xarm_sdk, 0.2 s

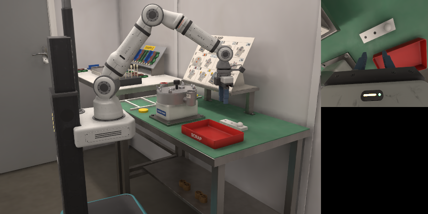R 562 -260 135, 1 0 -100, -18 -98 -1, 43. Base. Camera -307 -1525 529, 38 89 -27, 92 -40 -2
arm.set_servo_cartesian([562.3, -259.8, 134.6, -179.7, -0.8, -10.4])
arm.set_gripper_position(336)
base.move(0.0, 0.0, 0.0)

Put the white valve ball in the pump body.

arm.set_servo_cartesian([595.8, -303.3, 96.3, -180.0, -0.4, -11.8])
base.move(0.2, 0.0, 0.0)
